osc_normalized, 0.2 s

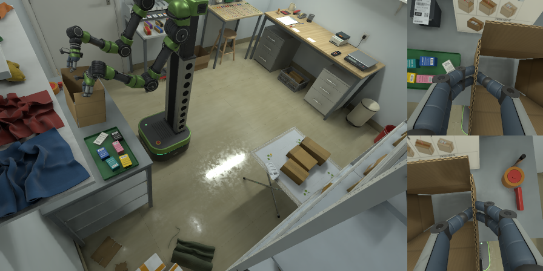R 665 -120 308, 44 0 -90, 1 -100 0, 0, tips 0 -8 145, 12 6 147, -12 6 146. L 664 143 308, 43 0 -90, 1 -100 0, 0, tips 0 7 144, 12 -7 146, -12 -7 146. Base. Camera 809 1331 1333, -46 -43 -77, -81 57 16

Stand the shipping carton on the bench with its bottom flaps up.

[0.045, -0.002, -0.100, -0.005, 0.097, 0.000, 1.00, 0.000, 0.000, 0.000, 0.000, 0.000, 0.000, 0.000, 0.000, 0.000, 0.048, -0.004, -0.102, 0.004, 0.087, -0.001, 1.00, 0.000, 0.000, 0.000, 0.000, 0.000, 0.000, 0.000, 0.000, 0.000, 0.000, 0.000, 0.000]
